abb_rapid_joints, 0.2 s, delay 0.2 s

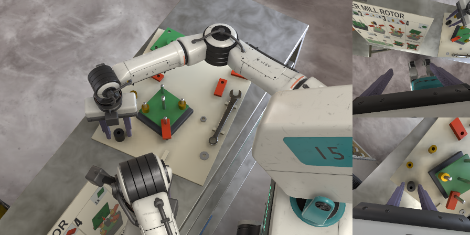R joints 89 32 -84 72 -93 94 -70, 565 -208 37, 0 0 -100, -94 -34 0, 46. L joints 153 25 -113 89 145 -101 57, 354 118 346, 0 0 -100, 0 -100 0, 128. Torso joints 314. Base. Camera 235 343 1221, 14 -47 -87, -97 -23 -3
T_ROB_R: MoveAbsJ [88.5,31.6,-84.1,72.2,-92.7,94.5,-69.6], vmax, fine, tool0;
T_ROB_R: g_MoveTo 45.9;
T_ROB_L: MoveAbsJ [153.1,25.5,-112.6,89.3,144.9,-100.9,57.4], vmax, fine, tool0;
T_ROB_L: g_MoveTo 128.0;
Set_torso [314.2];
Set_base [0.0,0.0,0.0];

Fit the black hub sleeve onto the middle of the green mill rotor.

T_ROB_R: MoveAbsJ [88.1,31.7,-84.2,72.3,-93.0,94.0,-69.6], vmax, fine, tool0;
T_ROB_R: g_MoveTo 23.9;
Set_base [-0.2,0.0,0.0];
